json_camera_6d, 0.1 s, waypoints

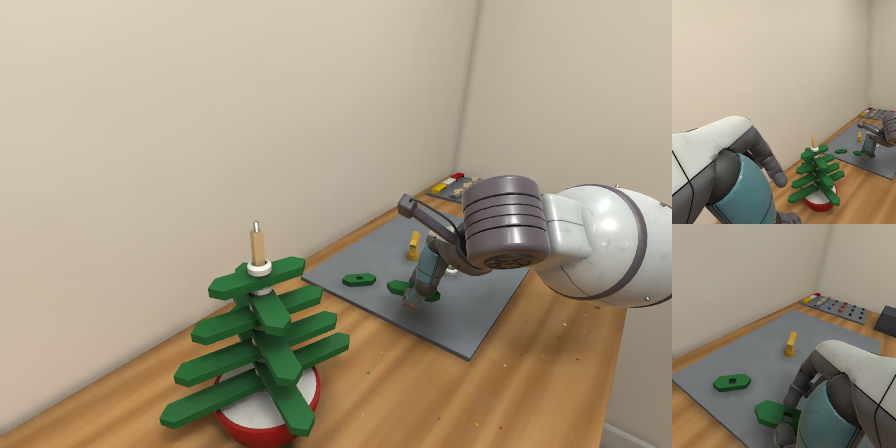R 123 112 646, -37 76 53, 37 -40 84, 9, tips 24 36 133, 26 78 135, 9 54 82. L -116 63 99, 29 63 72, 37 62 -69, 19, tips 22 -30 153, 23 -85 154, 9 -55 93. Base. Camera 426, 2 -90 -43
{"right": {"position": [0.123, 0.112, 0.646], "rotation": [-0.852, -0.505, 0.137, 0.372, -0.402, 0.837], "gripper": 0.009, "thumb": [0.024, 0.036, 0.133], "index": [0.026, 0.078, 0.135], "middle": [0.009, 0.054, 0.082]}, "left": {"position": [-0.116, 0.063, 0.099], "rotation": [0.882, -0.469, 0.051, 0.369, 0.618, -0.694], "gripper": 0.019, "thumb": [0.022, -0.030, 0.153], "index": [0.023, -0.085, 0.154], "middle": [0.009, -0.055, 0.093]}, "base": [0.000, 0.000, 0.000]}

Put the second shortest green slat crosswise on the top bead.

{"right": {"position": [0.099, 0.090, 0.618], "rotation": [-0.908, -0.416, -0.054, 0.143, -0.428, 0.892], "gripper": 0.000, "thumb": [0.025, 0.043, 0.131], "index": [0.028, 0.071, 0.132], "middle": [0.009, 0.054, 0.079]}, "left": {"position": [-0.116, 0.064, 0.099], "rotation": [0.881, -0.470, 0.051, 0.370, 0.618, -0.694], "gripper": 0.019, "thumb": [0.022, -0.030, 0.153], "index": [0.023, -0.085, 0.154], "middle": [0.009, -0.055, 0.093]}, "base": [0.000, 0.000, 0.000]}
